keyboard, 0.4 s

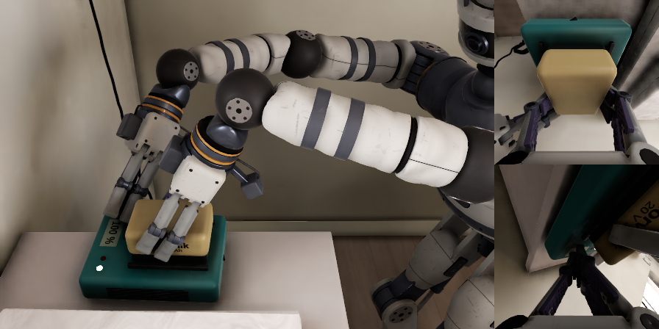R -190 494 537, -35 62 -70, 50 -50 -70, 0. L -120 476 486, -51 86 1, -4 -1 -100, 73. Camera 566, 0 61 79, 100 1 0

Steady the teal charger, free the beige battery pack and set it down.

L> d2 r9 x10
